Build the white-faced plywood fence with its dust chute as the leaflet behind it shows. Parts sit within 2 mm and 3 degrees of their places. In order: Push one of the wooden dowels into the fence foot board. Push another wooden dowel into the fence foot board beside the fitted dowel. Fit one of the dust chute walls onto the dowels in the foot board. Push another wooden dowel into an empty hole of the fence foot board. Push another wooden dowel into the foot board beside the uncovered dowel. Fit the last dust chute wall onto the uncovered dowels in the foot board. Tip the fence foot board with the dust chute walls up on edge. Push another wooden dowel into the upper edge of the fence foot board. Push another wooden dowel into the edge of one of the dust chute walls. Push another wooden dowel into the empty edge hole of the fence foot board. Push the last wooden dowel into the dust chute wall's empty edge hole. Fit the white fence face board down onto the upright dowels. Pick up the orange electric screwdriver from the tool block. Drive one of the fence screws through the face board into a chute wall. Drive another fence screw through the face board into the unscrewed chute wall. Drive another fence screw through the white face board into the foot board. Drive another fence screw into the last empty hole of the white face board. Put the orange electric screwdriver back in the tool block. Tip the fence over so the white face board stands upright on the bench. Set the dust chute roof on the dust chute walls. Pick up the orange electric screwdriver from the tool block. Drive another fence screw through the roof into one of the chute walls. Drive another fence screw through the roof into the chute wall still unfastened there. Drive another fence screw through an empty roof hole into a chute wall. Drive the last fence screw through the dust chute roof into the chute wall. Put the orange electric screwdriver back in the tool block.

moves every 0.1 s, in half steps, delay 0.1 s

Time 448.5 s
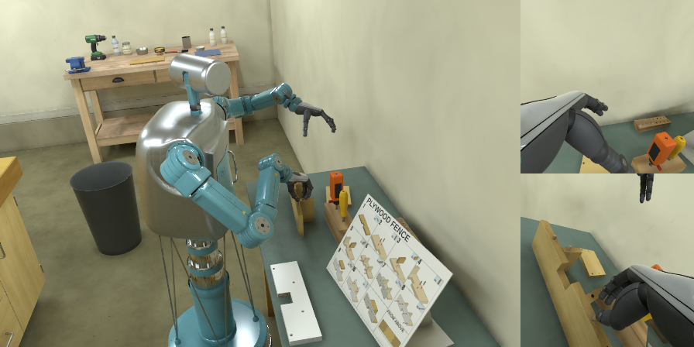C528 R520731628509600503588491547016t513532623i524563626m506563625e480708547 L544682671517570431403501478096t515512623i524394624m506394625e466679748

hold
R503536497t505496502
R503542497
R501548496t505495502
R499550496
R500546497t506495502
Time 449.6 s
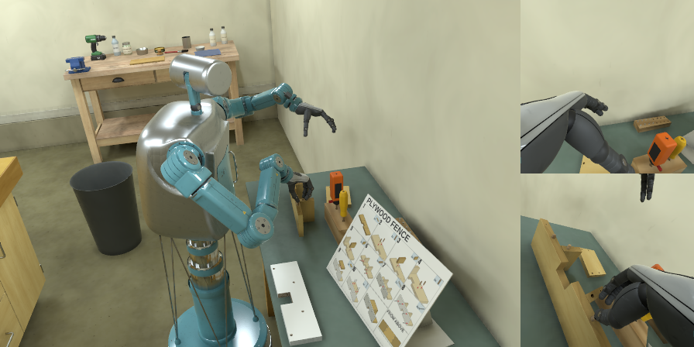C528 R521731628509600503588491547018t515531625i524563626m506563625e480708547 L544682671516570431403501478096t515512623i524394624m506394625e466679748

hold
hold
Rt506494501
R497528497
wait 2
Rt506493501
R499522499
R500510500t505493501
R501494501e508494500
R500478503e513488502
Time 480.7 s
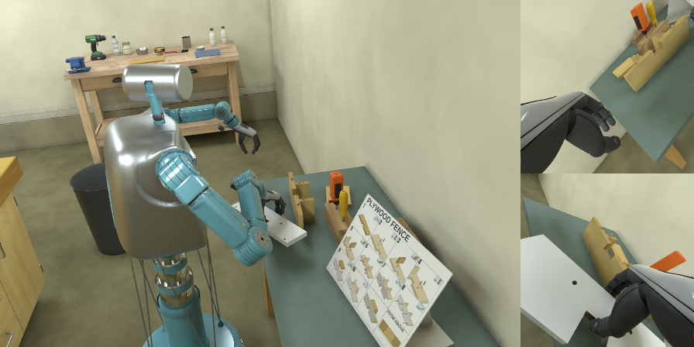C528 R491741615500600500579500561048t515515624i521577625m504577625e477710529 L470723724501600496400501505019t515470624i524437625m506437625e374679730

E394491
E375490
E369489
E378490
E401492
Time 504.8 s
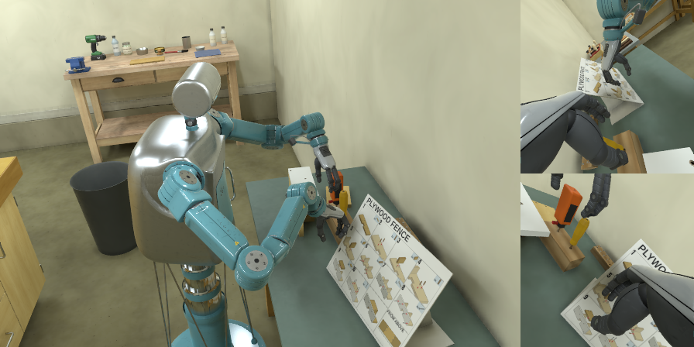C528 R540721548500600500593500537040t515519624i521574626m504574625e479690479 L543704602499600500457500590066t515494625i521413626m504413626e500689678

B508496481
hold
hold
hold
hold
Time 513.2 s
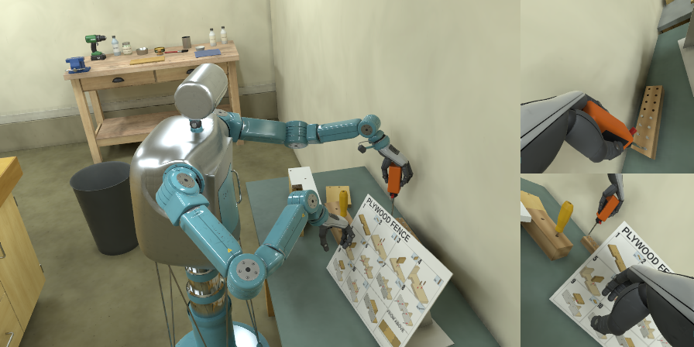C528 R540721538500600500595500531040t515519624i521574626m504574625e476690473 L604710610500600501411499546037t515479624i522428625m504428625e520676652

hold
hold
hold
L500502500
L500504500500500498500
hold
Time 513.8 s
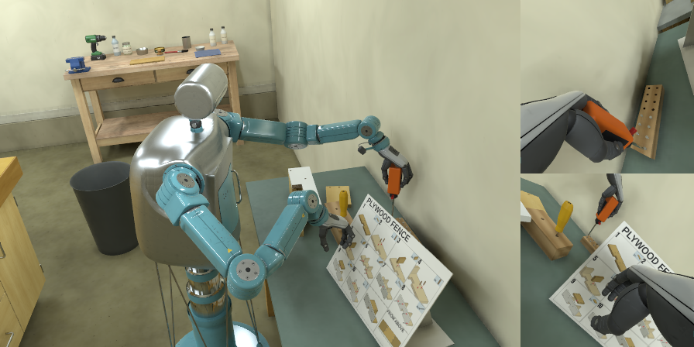C528 R540721538500600500595500531040t515519624i521574626m504574625e476690472 L604711610500600501411500546037t515479624i522428625m504428625e520676652

L498500500
L498500500498500498500
hold
L500498500500500500500
hold
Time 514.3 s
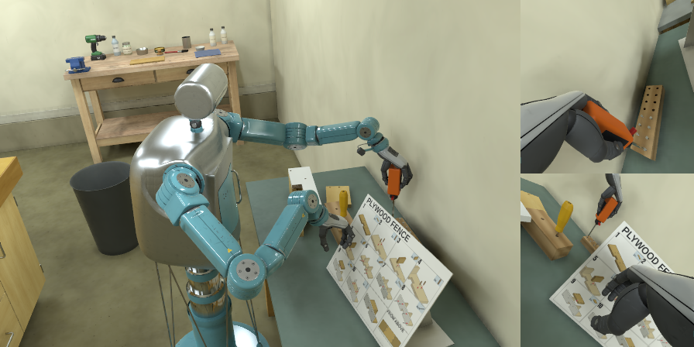C528 R540721538500600500595500531040t515519624i521574626m504574625e476690472 L604711610501600500411501546037t515479624i522428625m504428625e519678653

hold
hold
L500500500
L498502500
L498502500
L498502500
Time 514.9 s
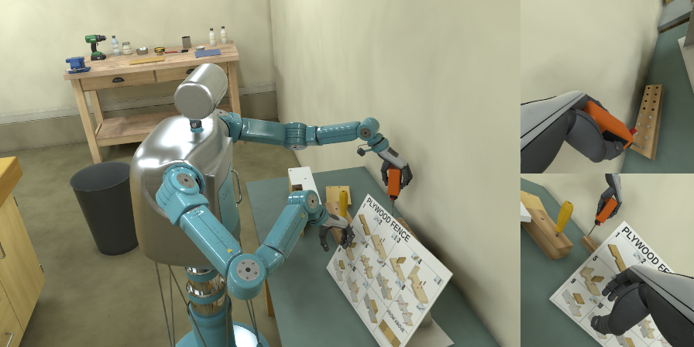C528 R540721538500600500595500531040t515519624i521574626m504574625e476690472 L604712610501600500411501546037t515479624i522428625m504428625e519678653

L500502500
L500504500
L500504500
L500508500
hold
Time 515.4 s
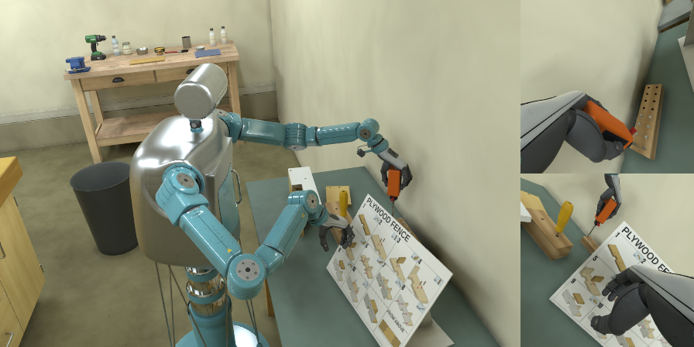C528 R540721538500600500595500531040t515519624i521574626m504574625e476690472 L604713610501600500411501546037t515479624i522428625m504428625e519678653

hold
hold
Lt500478495i498516497m501511497
L498504500
L498498500
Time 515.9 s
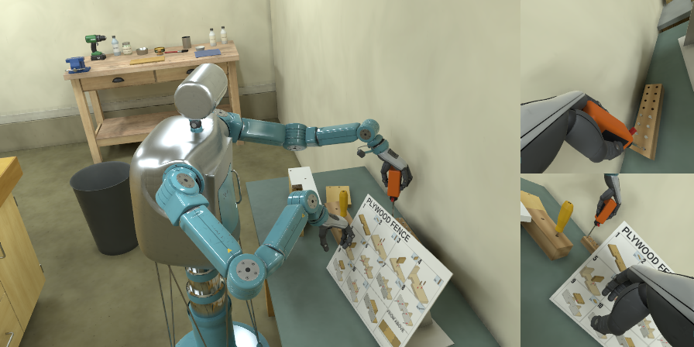C528 R540721538500600500595500531040t515519624i521574626m504574625e476690472 L604713610501600500411501546036t515480624i521428625m504428625e519678653

hold
hold
R492500529500490500500 L500488502
R483502561500480500500 L500474500
R475504587500472500500 L500458500
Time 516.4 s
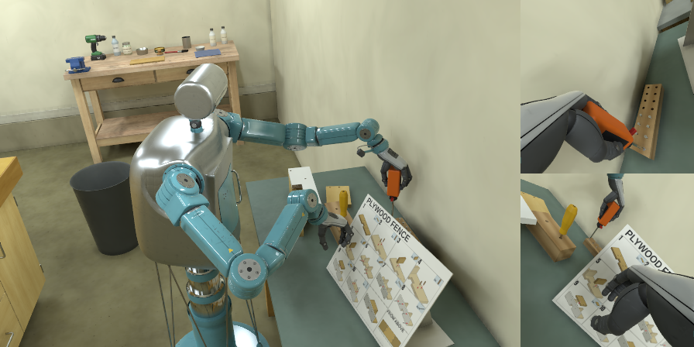C528 R539721542500600500593500536040t515519624i521574626m504574625e477690473 L604712610501600500411501546037t515480624i520429626m504429626e519678653

R469504602500466500500 L500448500
R468502608500464500500 L498438500
R468504610500462500500 L490434503e506468511
R468504610500462500500 L464434514
R468504608500464500500 L433440524502502500500
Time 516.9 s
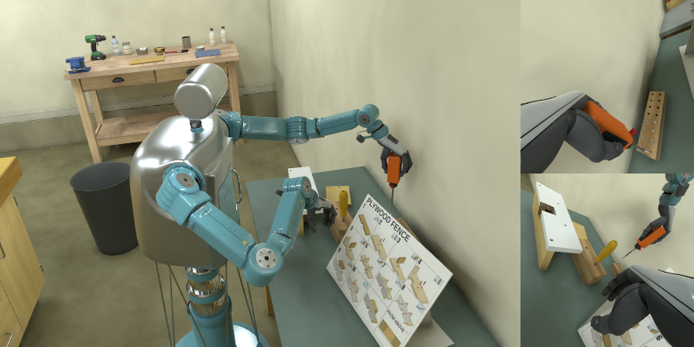C528 R531722569500600500578500563040t515519624i521574626m504574625e486693487 L603698611501600500411501546037t514480624i520429626m504429626e521672654

R466506608502464500500 L416444531
R468508608502464500500 L410446534502502502500
R468512608500464500500 L408448536
R469514606500464500500e522494578 L409452540500502502500
R473516591502470500500 L408458544496504501500
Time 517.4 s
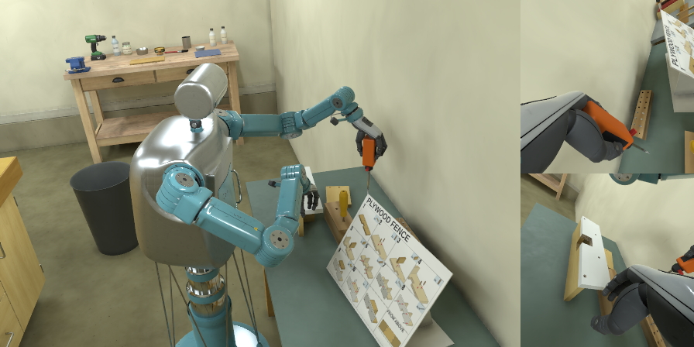C528 R523724598500600499553501585040t515519624i521574626m504574625e493695508 L580683619502600502412501547037t514480624i520429626m504429626e515673671

R479514572502476500500 L406464549494504501500
R486508541502486500500 L407470552492502501500e445498579
L410474558490502500500
R500500500 L413480564490502500500
L415486567490502501500
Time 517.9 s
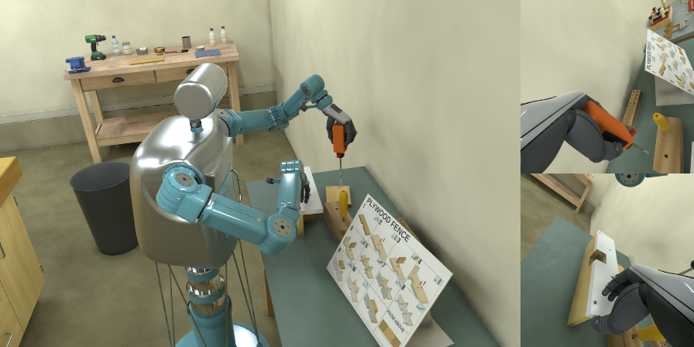C528 R519727611500600500539500592040t515519624i521574626m504574625e495694519 L556675633503600495413505549037t514480624i520429626m504429626e502674691

L425492568490500501500t502477494i500515496
L433496567
L441498566e396464560
L451500562502498502500e424494534
L457502561507496503500e462538506
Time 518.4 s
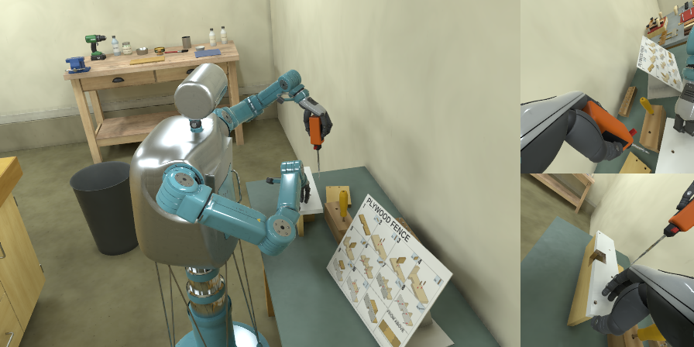C528 R519727611500600500540500592040t515519624i521574626m504574625e495694519 L538674651503599490413508549037t514480624i520429626m505429626e476668711

L460506569511496504500e475558496
L459508577515496504500
L469516559513496504500
L484524531
L495526509
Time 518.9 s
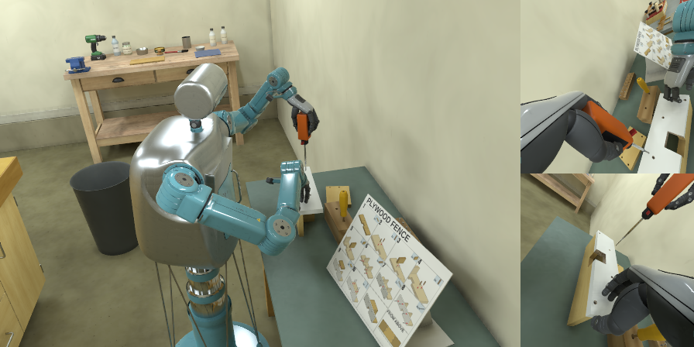C528 R519727611500600500540500592040t515519624i521574626m504574625e495694519 L529677667501600499411502546037t514480624i520429626m505429626e468680710

L499518504e488510500
L500508502
hold
hold
hold
hold
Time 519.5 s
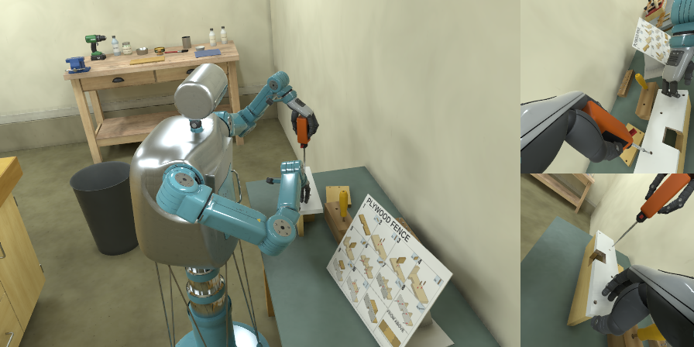C528 R519727611500600500540500592040t515519624i521574626m504574625e496694519 L529681668501600499411501546037t514480624i520429626m505429626e466683709

hold
L498504498t503477494
L496510499500498498500
L498510498
L498506500
hold
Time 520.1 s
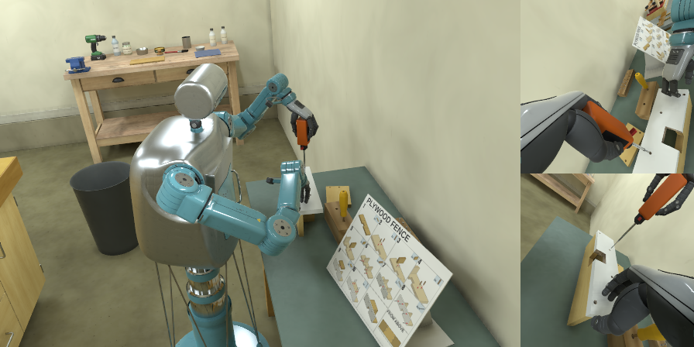C528 R519727611500600500540500592040t515519624i521574626m504574625e496694519 L528683668502600499411502545036t515480624i520429626m505429626e465686708

hold
hold
hold
hold
R498506500 L500498500500502498500
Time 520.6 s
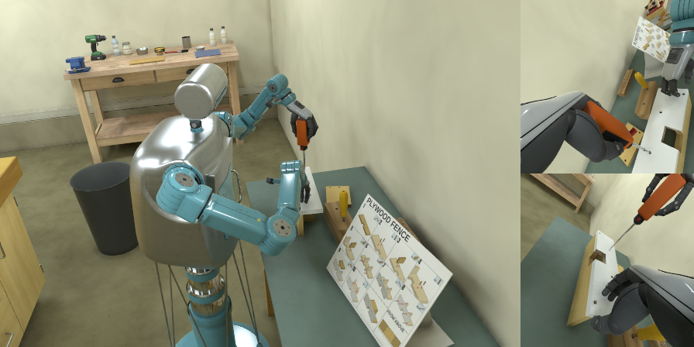C528 R519727611500600500540500592040t515519624i521574626m504574625e496694519 L528683668502600499411502545036t515480624i520429626m505429626e465686708

R496510501498500500500 L502498500
R498512500 L502502498
R500514500 L500504500
R500514500 L500506500
R498512500 L500508500
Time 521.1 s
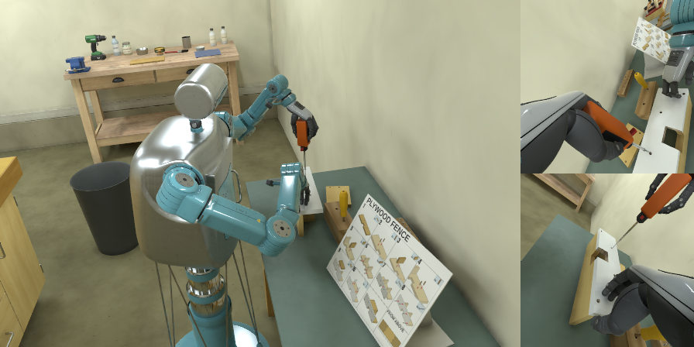C528 R519729611500600500540500592040t515519624i521574626m504574625e495695520 L528684668502600499411503546036t515480624i520429626m505429626e465687708

R498512500 L500514500
R500514498 L500518500
R500516498i501502500 L500520500
L500520500
Ri501503500 L500514500
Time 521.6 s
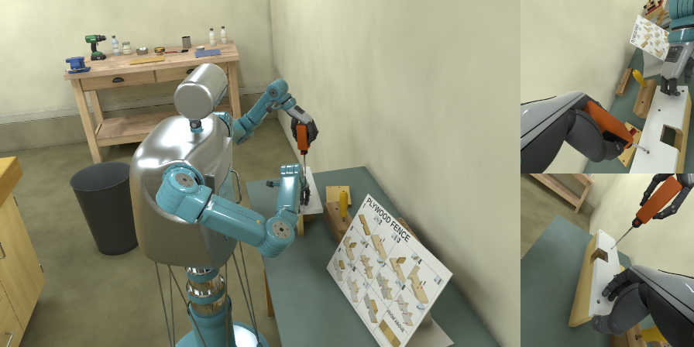C528 R519730612501600501540499592039t515519624i521572625m504574625e495696519 L528689668503600499411503546036t515480624i520429626m505429626e463691706

R497514496 L500510500
Ri501504501m500501501 L498510502
L498514502
Ri500504501 L498518502
Ri500503501 L500522502
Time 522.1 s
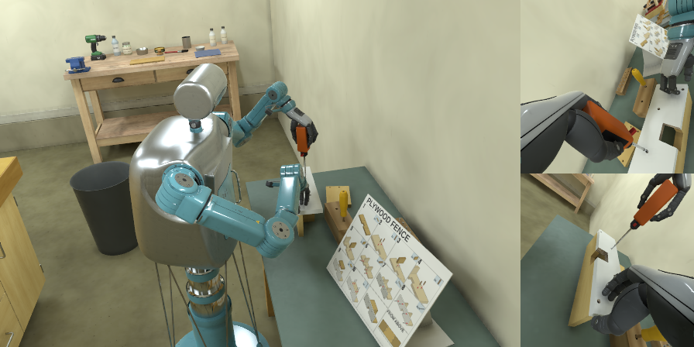C528 R519730611501600501540498592041t515519624i522574625m504575625e494696519 L528690668504600499411504546036t516480624i520429626m505429625e462693705

Lt500478495
Lt501477495m500508498
hold
Rm501500501 L500520500
hold
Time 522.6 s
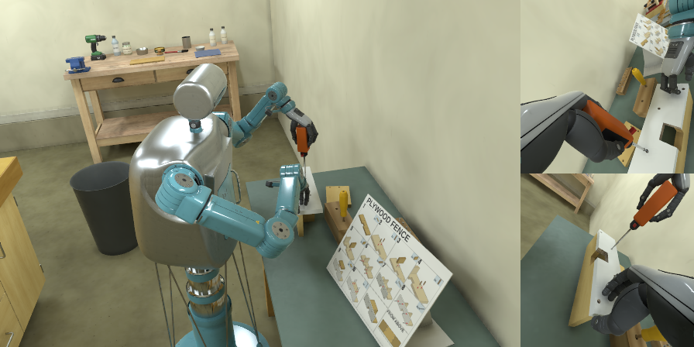C528 R519730611501600501540498592041t515519624i521574625m504575625e494696519 L528691668504600499411504546036t517480624i520429625m504430625e461694705

hold
L500520502t501464488i500524492m500513496
L500520502t503453480i500532488m501517494
L500520502t503452479i500532487
L500520502t503452478i502533486m501517493
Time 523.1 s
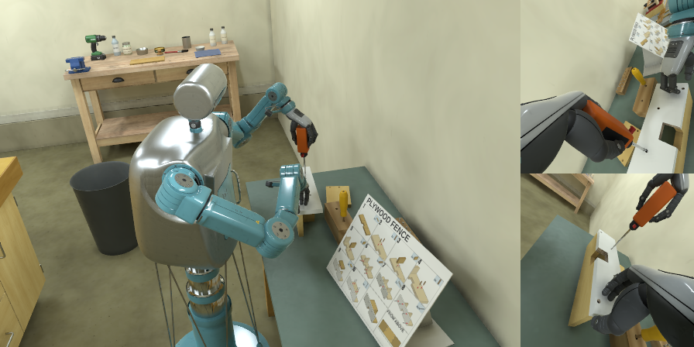C528 R519730611501600501540498592041t515519624i521575625m504575625e494696519 L528691668504600499411504545035t519479624i517429625m504431625e461694705

L500520502i504533487
L502522502
Rm500499500
Rm500499500 L500522500
Rm500499500 L500522500
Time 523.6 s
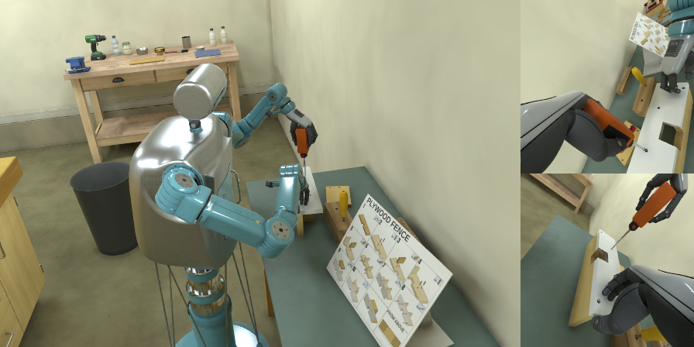C528 R519730611501600501540498592041t515519624i521574625m504574625e494696519 L528692668504600499411504545034t522479624i522429625m504432624e461694705

Ri500502501m499500500 L500522500
Rm499500500 L500524500
Ri500502501m500501500
Rm501500500 L500524502
L502524502
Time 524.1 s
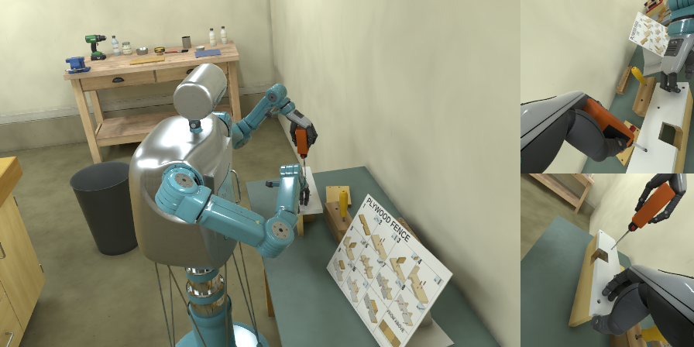C528 R519730611501600502540498592041t515519624i521574626m504575625e494696519 L528692668504600499411504545034t522479624i522429625m504432624e461695704

hold
L500524500
Ri500502500 L500526500
hold
hold
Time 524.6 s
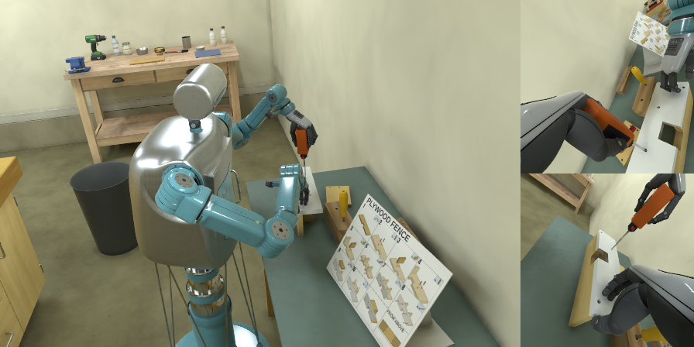C528 R519730611501600502540498592041t515519624i521575626m505574625e494696519 L528693668504600499411504545034t522479624i522429625m504432624e460695704

Rm499500500 L500526502
hold
L502526500
Ri501501501 L502526500
hold
